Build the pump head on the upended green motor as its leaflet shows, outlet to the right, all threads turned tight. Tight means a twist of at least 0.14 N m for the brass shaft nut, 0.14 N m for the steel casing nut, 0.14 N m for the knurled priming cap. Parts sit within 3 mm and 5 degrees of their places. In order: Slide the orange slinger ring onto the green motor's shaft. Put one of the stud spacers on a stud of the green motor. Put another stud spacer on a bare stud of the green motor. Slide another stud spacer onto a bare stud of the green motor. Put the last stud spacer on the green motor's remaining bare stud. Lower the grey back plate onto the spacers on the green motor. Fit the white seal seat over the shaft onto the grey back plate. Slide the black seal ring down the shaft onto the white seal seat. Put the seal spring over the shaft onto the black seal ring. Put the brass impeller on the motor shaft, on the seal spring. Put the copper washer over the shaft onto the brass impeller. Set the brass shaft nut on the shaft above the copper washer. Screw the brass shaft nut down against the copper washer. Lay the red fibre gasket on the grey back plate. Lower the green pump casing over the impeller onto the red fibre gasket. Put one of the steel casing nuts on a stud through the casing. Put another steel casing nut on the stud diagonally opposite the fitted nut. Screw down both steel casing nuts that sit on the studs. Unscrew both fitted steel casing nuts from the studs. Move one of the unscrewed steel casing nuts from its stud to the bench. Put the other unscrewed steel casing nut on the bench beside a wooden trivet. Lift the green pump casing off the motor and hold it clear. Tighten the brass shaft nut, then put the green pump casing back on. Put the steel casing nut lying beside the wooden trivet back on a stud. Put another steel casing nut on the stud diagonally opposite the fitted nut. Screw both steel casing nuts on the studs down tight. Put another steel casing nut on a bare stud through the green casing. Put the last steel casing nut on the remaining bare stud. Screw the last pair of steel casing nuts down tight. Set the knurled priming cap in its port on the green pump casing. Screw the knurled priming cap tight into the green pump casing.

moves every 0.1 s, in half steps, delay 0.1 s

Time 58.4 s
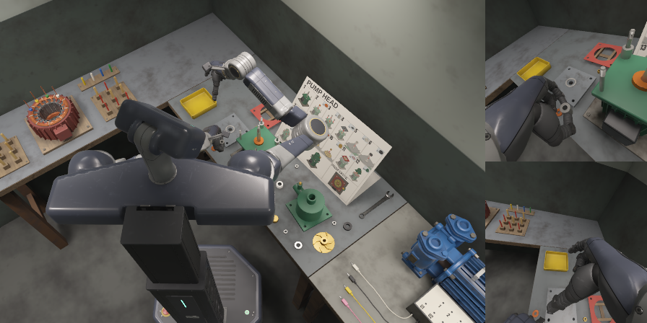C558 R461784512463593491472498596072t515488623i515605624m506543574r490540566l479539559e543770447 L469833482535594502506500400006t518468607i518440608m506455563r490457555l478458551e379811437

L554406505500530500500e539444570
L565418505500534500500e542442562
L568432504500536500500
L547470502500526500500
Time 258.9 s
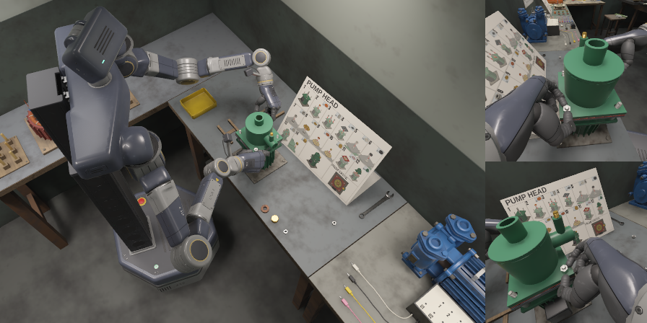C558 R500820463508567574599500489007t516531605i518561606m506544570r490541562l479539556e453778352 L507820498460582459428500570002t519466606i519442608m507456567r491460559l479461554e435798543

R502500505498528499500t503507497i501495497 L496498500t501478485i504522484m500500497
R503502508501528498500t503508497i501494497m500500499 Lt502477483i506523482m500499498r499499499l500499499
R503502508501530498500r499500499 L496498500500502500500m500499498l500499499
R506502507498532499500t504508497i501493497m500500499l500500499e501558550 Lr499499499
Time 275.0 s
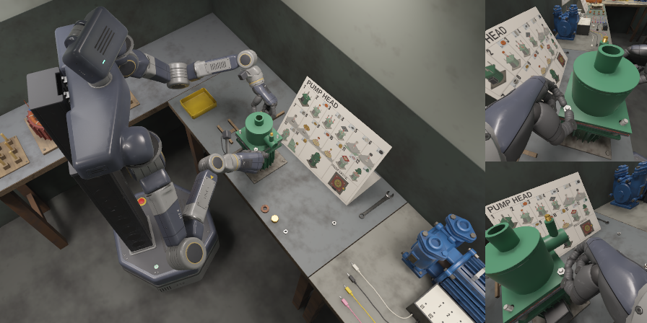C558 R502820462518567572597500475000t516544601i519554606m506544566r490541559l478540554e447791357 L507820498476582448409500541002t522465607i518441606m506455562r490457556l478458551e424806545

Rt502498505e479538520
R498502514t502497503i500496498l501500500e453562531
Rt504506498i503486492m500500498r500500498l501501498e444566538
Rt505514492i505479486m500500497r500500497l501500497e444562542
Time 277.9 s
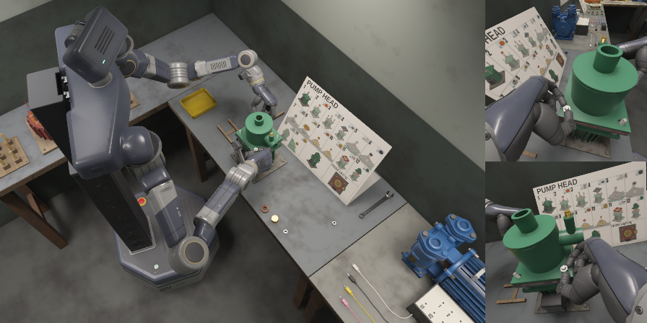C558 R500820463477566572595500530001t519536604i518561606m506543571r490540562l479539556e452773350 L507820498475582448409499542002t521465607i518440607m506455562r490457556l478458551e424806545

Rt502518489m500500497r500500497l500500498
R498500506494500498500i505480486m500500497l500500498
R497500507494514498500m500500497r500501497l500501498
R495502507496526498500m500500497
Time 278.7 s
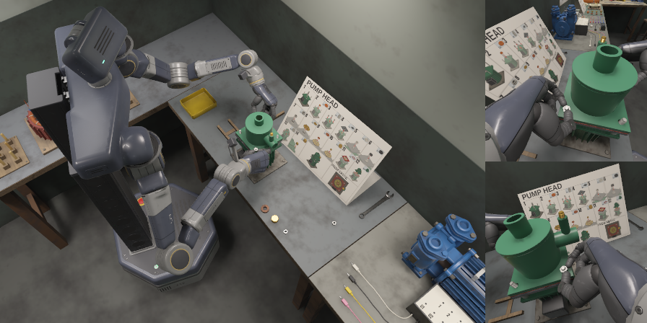C558 R501820463494567574600500508000t518536603i518560607m506544563r490541557l478541552e436796357 L507820498475582448410499543002t520465607i518440607m506455562r490457556l478458551e425805545

R498500506498516499500t504522488i506476483m500501500r500502499 L496504498
R500500506500514500500
R500502506499514502500
R500502506499514502500t504522487i506476481
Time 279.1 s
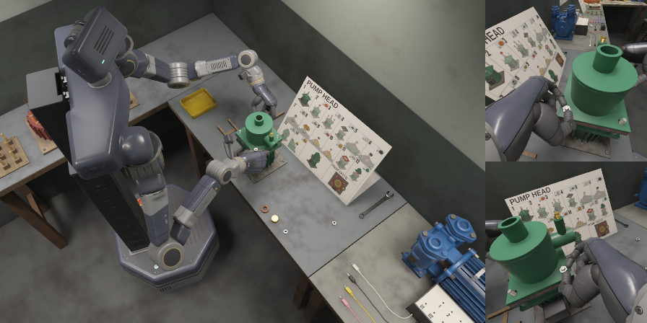C558 R501820463504567574600499495001t517537604i518559608m506545563r490543556l478541551e429805363 L507820498475582448409499543002t520465607i518440607m506455562r490457556l478458551e425805545

R499504508499514502500e486524529
R500504506499516502500e492520525
R500504506499516502500
R500504506499514502500e498516521
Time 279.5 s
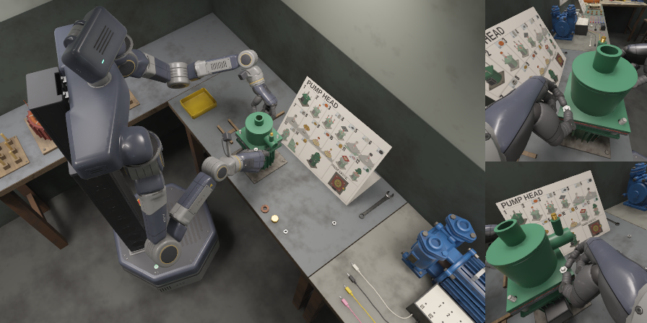C558 R501820463511567574599500485001t516537604i518559609m506545563r490543556l478541551e426809367 L507820498475582448409500542002t520465607i518440607m506455562r490457556l478458551e425805545

R500504506499514502500e502512516
R500504506500514500500i506476479
Re502510516
R501504507499504502500
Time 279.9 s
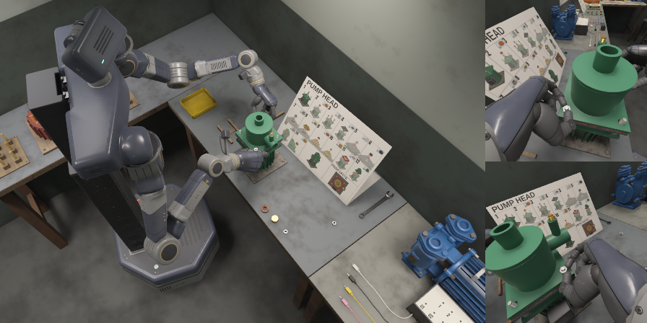C558 R501820463518567572597499476000t516537603i518559609m506545563r490543556l478541551e424811370 L507820498475582448409500542002t520465607i518440607m506455562r490457556l478458551e425805545

Rt506521489
hold
hold
Re509500504
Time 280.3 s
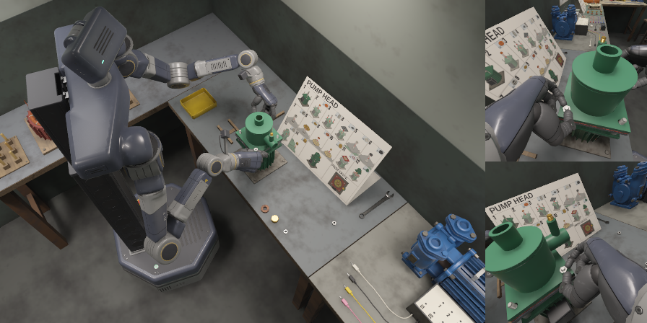C558 R501820463519567572597500475001t516537603i518559608m506545563r490543556l478541551e425811370 L507820498475582448409500542002t520465607i518440607m506455562r490457556l478458551e425805545

Re515498500 L496504498500504500500
Re516496498
Re515498500 L496504498500506500500
hold
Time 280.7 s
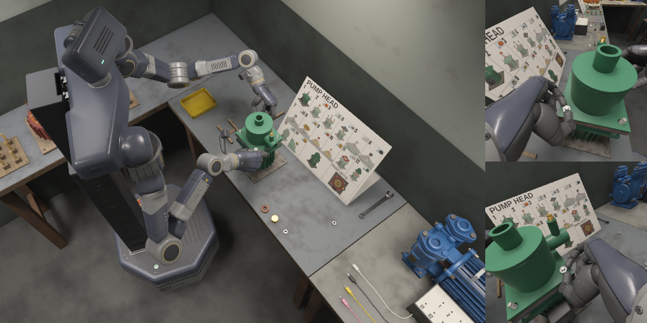C558 R501820463519567572597500475001t516537603i518559608m506545563r490543556l478541551e427810369 L507820498475582448410499543002t520465607i518440607m506455562r490457556l478458551e425805545

hold
L496504498501504498500
hold
R501502507499504502500t506521490i506476478 L496504498500504500500
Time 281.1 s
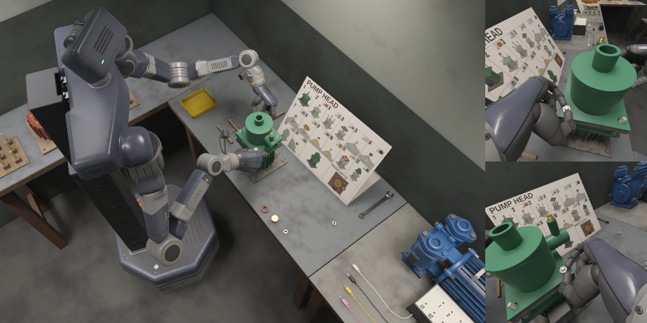C558 R501820463519567572597500475001t516537603i518559608m506545563r490543556l478541551e428809368 L507820498475582449410500544002t520465607i518440607m506455562r490457556l478458551e425805545

hold
L496504498500506500500
hold
hold
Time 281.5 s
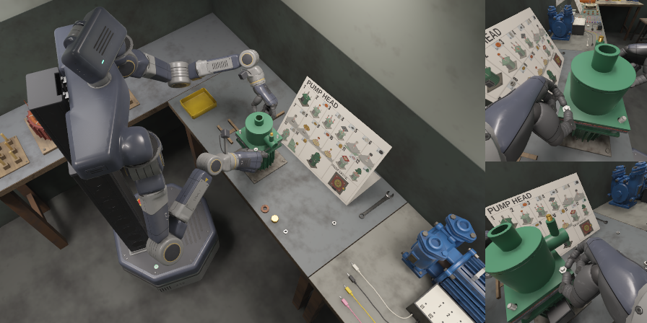C558 R501820463520567572596500473001t516536604i518559608m506545563r490543556l478541551e427810369 L507820498474582449411500546002t520465607i518440607m506455562r490457556l478458551e426805545

L496504498500504500500
hold
L496504498500504500500
R501502509498502499500
Rt507522490
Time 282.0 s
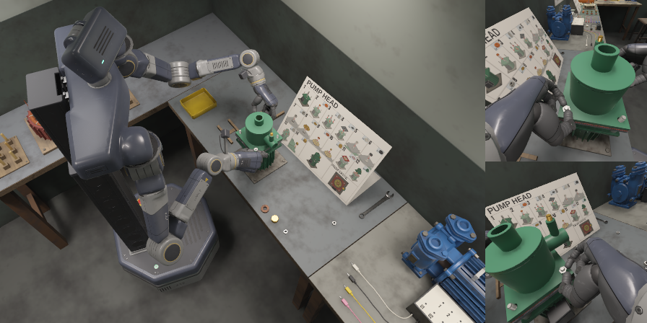C558 R501820463520567572596500473001t516536604i518559608m506545563r490543556l478541551e427810369 L507820498473582449411500546002t520465607i518440607m506455562r490457556l478458551e426804545

hold
hold
Rt504524485i504482490 Lt498485490i502513494
R505502504500502500500t503522486i501491501 Lt501500500i500501500
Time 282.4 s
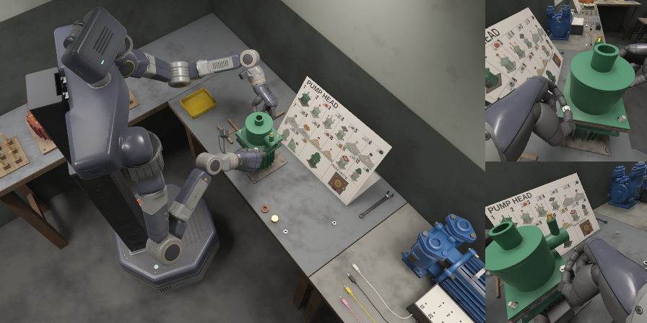C558 R500820463520567571596500473000t518537605i521548597m506545563r490543556l478541551e427810369 L507820498473582449412500547002t520464606i518440607m506455562r490457556l478458551e426804545

Rt504524484i499497509 Lt500502500i500499500
Rt504525483i499496507 L498504504t500503500i500498500
Rt505528480i500495504 L502496522t500504500i500497500
Rt506529477i501494501 L505490535t499509501i499493500m500501503r500501502l500501501
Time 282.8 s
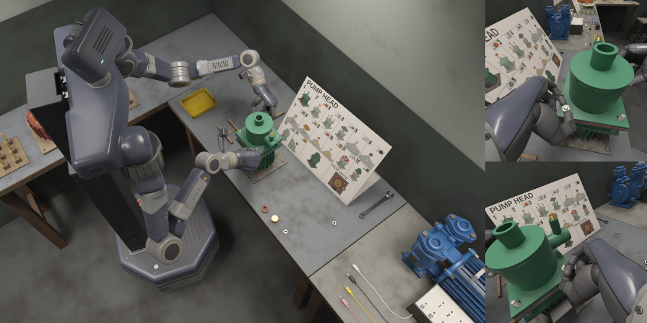C558 R500819464520567572596500473000t517540607i523537594m506545563r490543556l478541551e427810369 L506820498472582450412500547005t520466606i518438607m506455562r490457556l478458551e426804545

Rt507529476 L505492524t498506501i499494500m500501506r500500504l500500503
R512506496t508528477i501495500 Lt498503500i500498501r500501504l500501503
Ri501495498 Lm500500506r500503504l501502506
R503502499500500500500t508525480i500497500m500501498r500501498l500501498 Lm500500506r500502504
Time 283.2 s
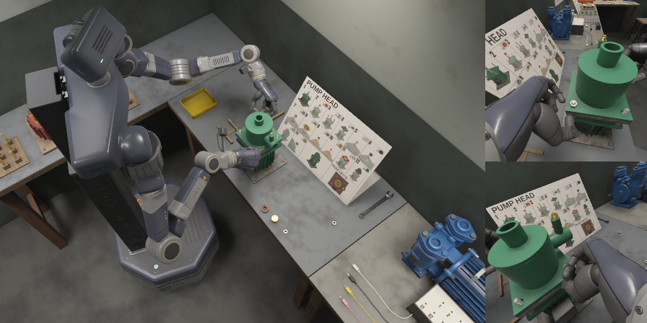C558 R499819465520567572596500474000t514544607i523534596m506545563r490543556l478541551e427810369 L507819503472582450412500548014t518473607i517432608m506456568r490458560l478459554e427803547

Rt507522484i500500502m500501497 Lt499500500r500502503
Rt506517488i499502503r500501498l500501498 Lm500500503r500500502l500500502
Rt506512492i499505505m500501498r500501498l500501498 Lr500500502
Rt505507495i498508507m500501498
